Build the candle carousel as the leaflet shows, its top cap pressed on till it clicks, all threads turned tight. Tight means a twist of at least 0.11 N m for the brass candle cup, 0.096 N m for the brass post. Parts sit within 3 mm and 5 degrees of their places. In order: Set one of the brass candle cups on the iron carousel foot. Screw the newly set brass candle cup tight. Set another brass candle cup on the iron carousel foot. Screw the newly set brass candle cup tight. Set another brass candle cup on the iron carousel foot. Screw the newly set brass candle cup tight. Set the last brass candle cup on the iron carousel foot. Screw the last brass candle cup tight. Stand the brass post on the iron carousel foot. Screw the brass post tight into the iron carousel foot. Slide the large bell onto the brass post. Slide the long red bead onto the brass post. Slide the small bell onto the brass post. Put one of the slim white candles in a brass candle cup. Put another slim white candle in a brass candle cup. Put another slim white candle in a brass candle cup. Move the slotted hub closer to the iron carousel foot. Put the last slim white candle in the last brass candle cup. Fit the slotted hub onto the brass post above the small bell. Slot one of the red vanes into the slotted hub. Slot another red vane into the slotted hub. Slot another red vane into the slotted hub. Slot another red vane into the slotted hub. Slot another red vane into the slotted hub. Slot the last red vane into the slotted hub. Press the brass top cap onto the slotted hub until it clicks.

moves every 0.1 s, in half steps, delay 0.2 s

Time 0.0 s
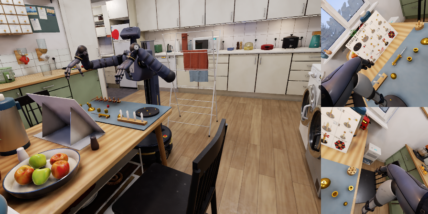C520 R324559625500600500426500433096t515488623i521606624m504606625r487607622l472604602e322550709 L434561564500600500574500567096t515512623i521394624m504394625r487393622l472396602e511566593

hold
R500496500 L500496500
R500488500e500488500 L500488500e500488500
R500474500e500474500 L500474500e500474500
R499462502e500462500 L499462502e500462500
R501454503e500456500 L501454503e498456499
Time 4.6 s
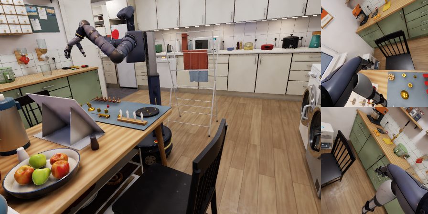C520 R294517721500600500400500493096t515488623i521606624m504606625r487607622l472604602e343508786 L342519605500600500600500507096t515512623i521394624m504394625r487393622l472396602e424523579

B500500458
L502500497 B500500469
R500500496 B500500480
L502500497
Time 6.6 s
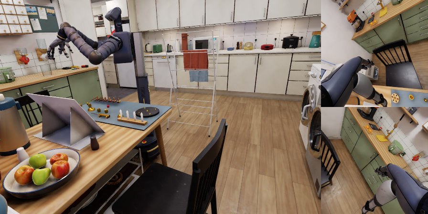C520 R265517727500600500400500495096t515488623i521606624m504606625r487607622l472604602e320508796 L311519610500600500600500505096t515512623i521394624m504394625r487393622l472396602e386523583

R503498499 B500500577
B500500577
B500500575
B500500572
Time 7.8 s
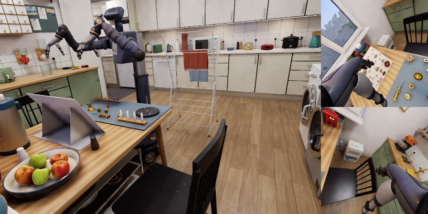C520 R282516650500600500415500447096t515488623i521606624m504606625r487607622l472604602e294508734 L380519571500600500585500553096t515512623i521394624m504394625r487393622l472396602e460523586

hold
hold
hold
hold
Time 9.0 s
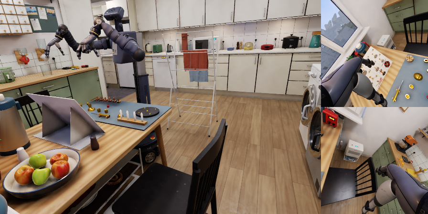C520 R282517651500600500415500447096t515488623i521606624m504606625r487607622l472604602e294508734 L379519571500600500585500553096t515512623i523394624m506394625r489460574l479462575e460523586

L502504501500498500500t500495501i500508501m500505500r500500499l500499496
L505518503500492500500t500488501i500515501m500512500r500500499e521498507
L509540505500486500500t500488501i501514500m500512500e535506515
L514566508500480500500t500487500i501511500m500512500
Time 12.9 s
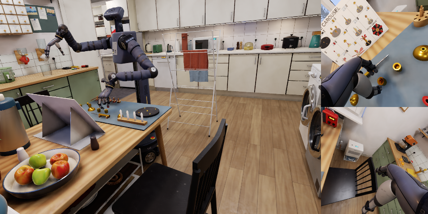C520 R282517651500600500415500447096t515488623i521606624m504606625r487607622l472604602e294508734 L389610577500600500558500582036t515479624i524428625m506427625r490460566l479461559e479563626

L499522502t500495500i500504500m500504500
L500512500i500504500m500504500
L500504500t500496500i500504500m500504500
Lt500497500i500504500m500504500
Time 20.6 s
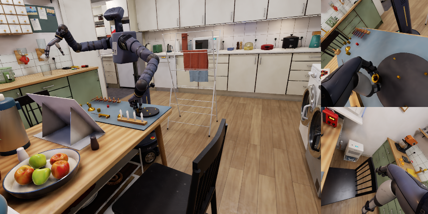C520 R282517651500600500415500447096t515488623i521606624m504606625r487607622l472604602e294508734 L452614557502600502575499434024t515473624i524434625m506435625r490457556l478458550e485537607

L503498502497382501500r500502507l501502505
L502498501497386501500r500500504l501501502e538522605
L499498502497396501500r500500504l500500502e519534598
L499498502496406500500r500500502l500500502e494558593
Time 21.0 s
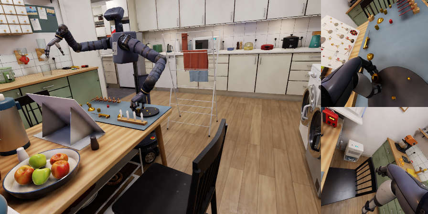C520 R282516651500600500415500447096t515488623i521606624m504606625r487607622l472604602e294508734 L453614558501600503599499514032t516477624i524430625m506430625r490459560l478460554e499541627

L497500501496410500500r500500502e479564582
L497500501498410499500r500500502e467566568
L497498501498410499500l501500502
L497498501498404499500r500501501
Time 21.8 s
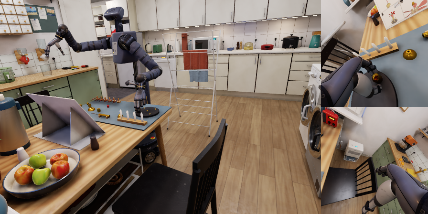C520 R282516651500600500415500447096t515488623i521606624m504606625r487607622l472604602e294508734 L453613558499600501500499600032t516477624i524430625m506430625r490460566l479460559e484569657

L495498502502454497500i500506500m500505500
Lt501501500i500505500m500505500
L502500501501498498500m500501500
L500502500500526500500t501494499i499502499m500502499
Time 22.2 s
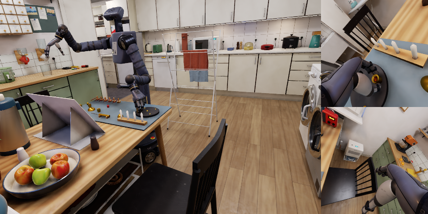C520 R281517651500600500415500447096t515488623i521606624m504606625r487607622l472604602e294508734 L453613558499600500441500581022t514473624i524436626m506436626r490460566l479460559e462581654

L497502501500574500500t501488497i499505498m500504497r500500497l500500498e589462522
L499500502501608498500t501486496i499506497m500506497
L502500501500616500500t501486496i499508497m500507497r500500497l501500497
L502498501499612502500t500488497r500500497
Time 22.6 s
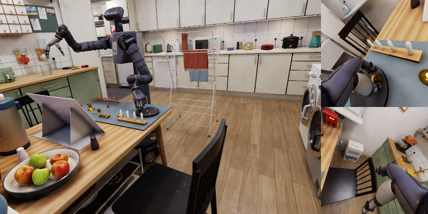C520 R281517651500600500415500447096t515488623i521606624m504606625r487607622l472604602e294508734 L453613558500600500460500592020t516472624i524437626m506437625r490460565l479460559e469578656

L499498502499604502500r500500497l501499498
L499498502499596502500r500500497l500500498e579398443
L501498503501592503500e547422439
L501498503502588501500r500499497l500500498
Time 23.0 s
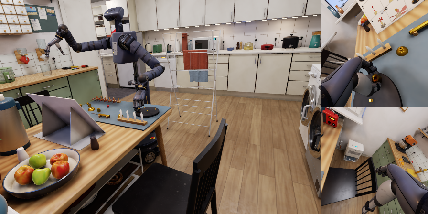C520 R282516651500600500415500447096t515488623i521606624m504606625r487607622l472604602e294508734 L453613558501600500539500592019t516471624i524437625m507437625r490460561l479460555e495557652

L501498503500588500500
L501500503500598500500
L499500502501610503500r500499498l500499498
L499498502502618501500
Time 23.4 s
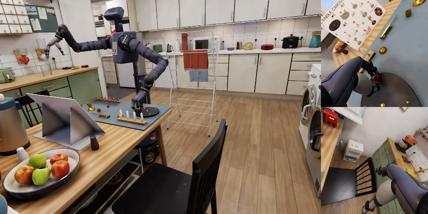C520 R282517651500600500415500447096t515488623i521606624m504606625r487607622l472604602e294508734 L453613558501600500587499550019t516471624i524437625m507437625r490459558l479460553e501546639

L499498502500620500500
L502498501500620500500i498507498r499499499l500499499
L502498501502620501500
L502498501501620498500
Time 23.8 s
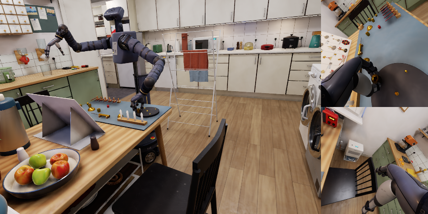C520 R282517651500600500415500447096t515488623i521606624m504606625r487607622l472604602e294508734 L452614558500600499595499469019t515471624i524438625m507437625r490459556l478459551e493543619

L502498501501614498500t501490497i499505498m499505498r500499500
L502498501500572500500t500496499i500502499m500502499
L502498501502518501500t500501500i500499500m500499500r500501500
L502498501500456500500t500502500i500499500m501498500r500501500
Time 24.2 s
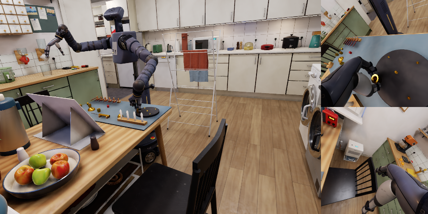C520 R281517651500600500415500447096t515488623i521606624m504606625r487607622l472604602e294508734 L452614558500600499538499408019t515472624i523438625m506438625r490458556l478458551e480538602

L500500500500410500500t500503500i500497500m500497500e542508544
L499500502500386500500t500504500i500496500m500496500
L500500500500380500500t500503500i500495500m500495500r500500503l501502504
L500500500499380502500m500496500r500501503l500501503
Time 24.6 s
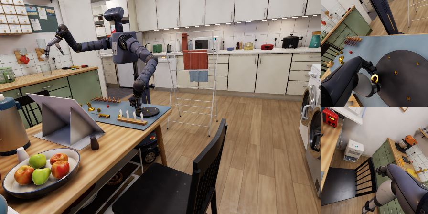C520 R282517651500600500415500447096t515488623i521606624m504606625r487607622l472604602e294508734 L453613558500600500557500418024t515474624i523436625m507434625r490458556l478458550e483538605

L500498500497380501500i500498500r500501507l501502506e558524605
L502498501497382501500l500501504
L502498501497386501500i500499500r500500503l500500502
L499498502499394502500r500500502l500500502e514532595
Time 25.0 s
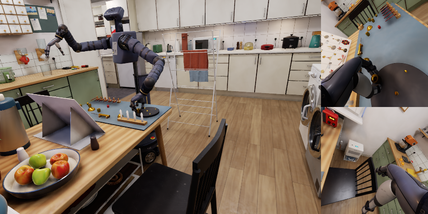C520 R282517651500600500415500447096t515488623i521606624m504606625r487607622l472604602e294508734 L453614558501600501600499491031t515476624i523431625m507430625r490459560l478460554e495543624

L497498501499402502500r500500502l501501502e489558590
L497500498497406501500r500500502l501501503e475564578
L497500498498406499500r500500502e461566565
L497498498498406499500
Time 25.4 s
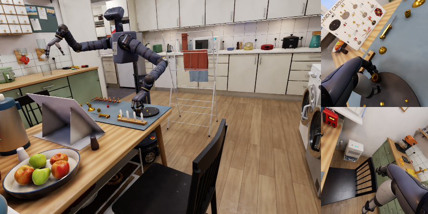C520 R282516651500600500415500447096t515488623i521606624m504606625r487607622l472604602e294508734 L453613558500600501577499564032t515477624i523430625m507429625r490460564l478461558e499550644

L498498499498400499500
L498500499498392499500m500501500e380600532
L498500499499386497500t500496500i500504500m500505500
L496500500501382498500e359574481
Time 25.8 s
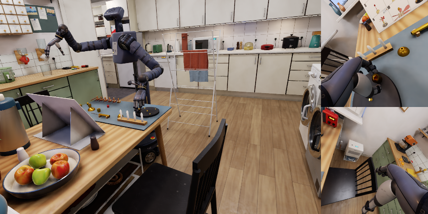C520 R282516651500600500415500447096t515488623i521606624m504606625r487607622l472604602e294508734 L453613558499600501518500598032t515477624i523430625m507429625r490460566l479461560e488566656

L496498500499410497500t500496500i500504500m500505500e408540472
L497498501499458497500t500497500i500504500m500505500
Lt500497500i500504500m500505500
Lt500501500i500504500m500505500
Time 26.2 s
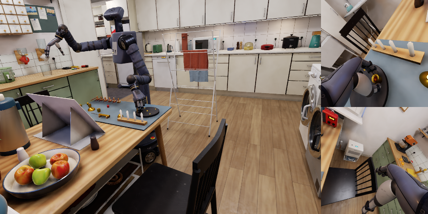C520 R281517651500600500415500447096t515488623i521606624m504606625r487607622l472604602e294508734 L453613558499600499444500583024t515473624i523434625m507434625r490460566l479461560e462581655

Lt500499500i501500500m500501500
L498500499501530498500t500493498i500502499m499502498r500500499l500500499
L498502499501578498500t501487497i499504499m499504498r500500497l500500497
L500500500500610500500i499505499m500505498l501500497
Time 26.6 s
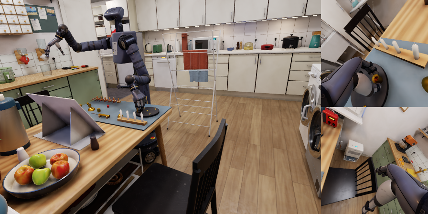C520 R282516651500600500415500447096t515488623i521606624m504606625r487607622l472604602e294508734 L453613558500600499440500580021t515473624i524436625m507438626r490460566l479461560e461581654

L502498501501616503500t501488497i499505499m500506498r500500497
L500500500501610503500t500488497i499506498r500500497l501499497
L500500500499602502500m500507497
L499498502499594502500r500500497l500500498
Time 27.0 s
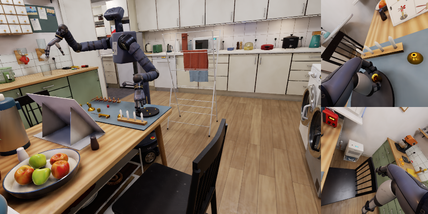C520 R282516651500600500415500447096t515488623i521606624m504606625r487607622l472604602e294508734 L453613558501600500504500600018t516470624i524436625m506438625r490460563l479461557e484569656

L499498502501590503500r500500497l500500498e547422437
L499500502502590501500
L499500502500594500500r500499497l500499498
L499500502500602500500
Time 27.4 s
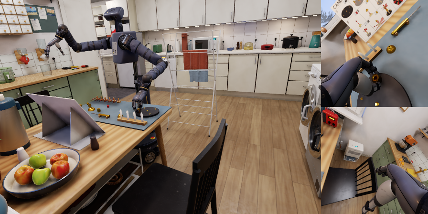C520 R282517651500600500415500447096t515488623i521606624m504606625r487607622l472604602e294508734 L453613558501600500568499573018t515470624i524436625m506438625r490460560l479461554e500549645

L499500502502610501500
L499500502502616501500r500499499l500499499
L501500503502620501500
L501498503500622500500
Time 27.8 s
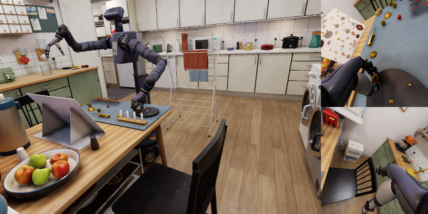C520 R282517651500600500415500447096t515488623i521606624m504606625r487607622l472604602e294508734 L453614558501600500600499508018t514470624i524437625m506438625r490459557l479460552e497545629

L501498503500620500500r499499499l500499500
L501498503500620500500
L502498501501608498500t501491497i499503499m500504498
L502498501501562498500t500497500i500501500m500501500r501500500l500501500
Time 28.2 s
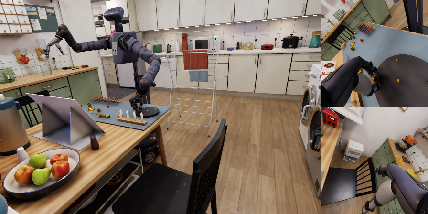C520 R282517651500600500415500447096t515488623i521606624m504606625r487607622l472604602e294508734 L452614558500600499570500428018t514471624i524437625m506438625r490458556l478459551e485540608

L502498501500506500500t500501500i500499500m500499500
L501500503500446500500t500502500i500498500m500498500
L501500503500402500500t500503500i500497500m500497500
L502500501499382502500t500504500i500496500m500495500r500501501e563516572
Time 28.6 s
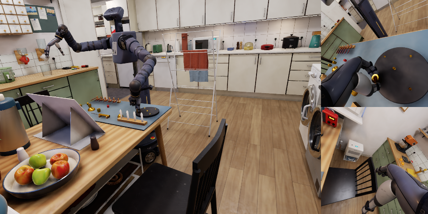C520 R281517651500600500415500447096t515488623i521606624m504606625r487607622l472604602e294508734 L452613558500600499530499405020t514471624i524436625m506437625r491458556l478459551e479537602

L502500501499380502500t501504500i500496500m500495500r499501502l501502502
L500498500500380500500t501503500m500496500r499502506l501501505
L500498500500380500500t501501500i500498500
L501498498497380501500l500500503e548518607
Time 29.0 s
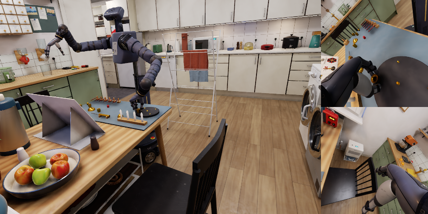C520 R282516651500600500415500447096t515488623i521606624m504606625r487607622l472604602e294508734 L453614558500600500588500453029t514476624i524432625m506432625r491458557l478460552e490541615

L501498498497384501500r500500502l500500502
L500496500496392503500r500500502e509542599
L498496499496400503500r500500502l500500502e482566595
L497496498497402501500r500500502e468568578
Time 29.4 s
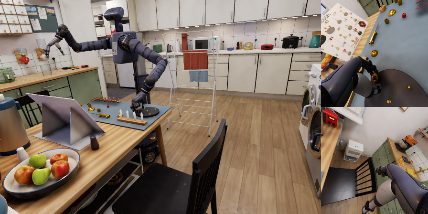C520 R282517651500600500415500447096t515488623i521606624m504606625r487607622l472604602e294508734 L453614558501600501593498536032t515477624i524430625m506430625r490460562l478460556e500545635

L497496498498404499500r500500502l500500502
L498498499497402501500l501500501e430582555
L498498499497396501500r500500501
L498498499498388499500t500497500i500502500m500504500
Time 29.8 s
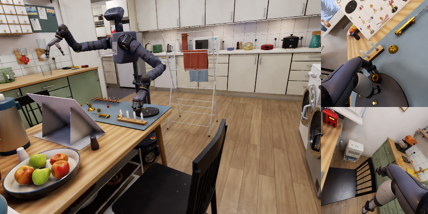C520 R282517651500600500415500447096t515488623i521606624m504606625r487607622l472604602e294508734 L453614558500600501547499588032t515477624i524430625m506430625r490460565l478461559e495558652

L499496497499384497500t500495500i500504500m500505500
L498498499499386497500m500505500e371562477
L498498499498424499500t500496500i500504500m500505500
L500498500498468499500t500496500i500504500m500505500
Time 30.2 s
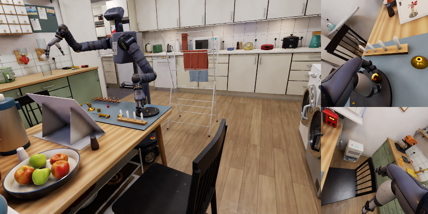C520 R282516651500600500415500447096t515488623i521606624m504606625r487607622l472604602e294508734 L453614558499600501471499596027t515474624i524432625m506433625r490460566l479460559e470577657

Lt500501500i500504500m500500499
L502498501501504498500i500504500m500499499
L500500500501544498500t500496499i499500500m500503499e557478513
L498500499500590500500t501490498i499503499m500506499r500500498l500500499
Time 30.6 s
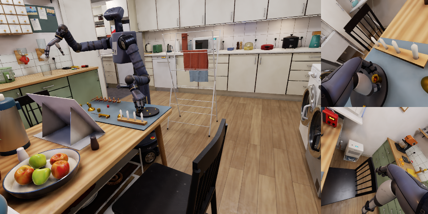C520 R282517651500600500415500447096t515488623i521606624m504606625r487607622l472604602e294508734 L453613558500600500440500580021t515473625i524436625m506436626r490460566l479460559e460581655

L502500501500614500500t501487497i499504498m500507498r500500497l500500497
L502498501499616502500t500487497i499507498m500507498
L500498500501608503500t499486496m500507497r500500497l501500498
L500498500501600503500t498487496i499508498r500500497l501499498
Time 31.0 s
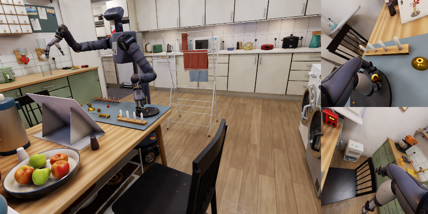C520 R282516651500600500415500447096t515488623i521606624m504606625r487607622l472604602e294508734 L453614558501600500500500600018t517470624i524436625m506438625r490460564l479460557e485567656

L499498502499594502500l501499498e568408444
L499498502499590502500m499508497r500500497l500500498
L500498500501590503500l500500498e511464440
L500498500501596503500i499507498r500499497l500500498
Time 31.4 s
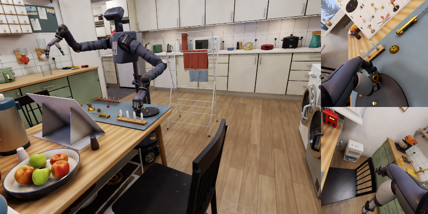C520 R282517651500600500415500447096t515488623i521606624m504606625r487607622l472604602e294508734 L453614558501600500560499580018t516470624i524436625m506437625r490460561l479460555e499552648

L500498500499606502500
L499498502500614500500r500499498l500499498
L499498502502618501500
L499498502502620501500
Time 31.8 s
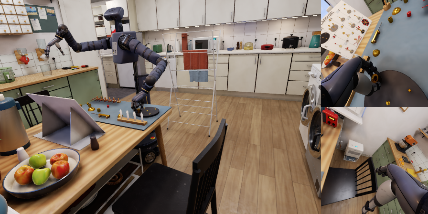C520 R282517651500600500415500447096t515488623i521606624m504606625r487607622l472604602e294508734 L453614558501600500597500522017t515470624i524437625m505438625r490459558l479460553e498546633

L499498502500620500500i499505498r499498499e444458396
L500498500500620500500
L502498501500620500500
L502496501500596500500t500492498i499503499m500504498
